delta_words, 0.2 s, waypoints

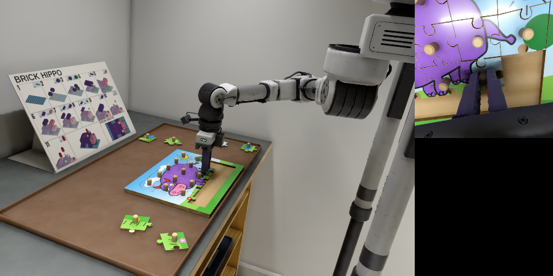R 41 445 939, 1 100 1, 28 -1 96, 11. Base. Camera 482, 4 35 94, 99 -10 0

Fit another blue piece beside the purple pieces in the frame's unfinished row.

R down 3 close 11 B500500500
